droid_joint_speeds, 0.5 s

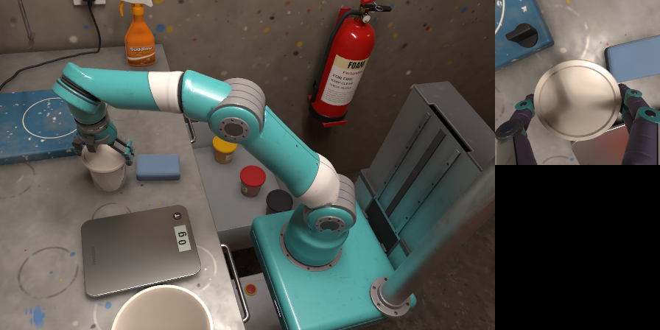R joints 24 40 60 -41 96 150, 481 -236 573, -7 -20 -98, -94 34 0, 91, tips 0 -55 123, 10 51 124, -10 51 124. Torso joints 501. Camera 454 404 1288, -28 -59 -76, -95 29 13

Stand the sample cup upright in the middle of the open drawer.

[0.00, 0.00, -0.20, -0.11, 0.25, -0.15, 0.30, 0.000, 0.014, -0.001, 0.000, -0.014, 0.000, 0.000, -0.014, 0.000, 0.000]
